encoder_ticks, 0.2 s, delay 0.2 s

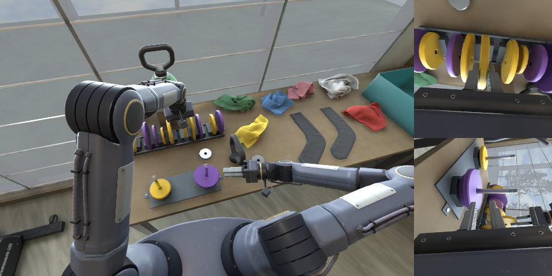R joints 79 63 46 123 16 34 -48, 346 -146 96, 25 94 -25, 6 24 97, 22. L joints -38 53 -25 78 -2 44 28, 581 9 167, 24 -5 -97, -9 99 -7, 14. Torso joints 531. Base. Camera 47 -15 756, 59 -9 -80, -16 -99 0
2946,2769,2567,3445,2232,2437,1502,22,1620,2656,1766,2939,2028,2549,2364,14,531,0,0,2048

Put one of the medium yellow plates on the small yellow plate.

2710,2500,2538,3381,2202,2408,1723,22,1911,2409,1998,3258,2299,2356,1997,0,531,0,0,2048
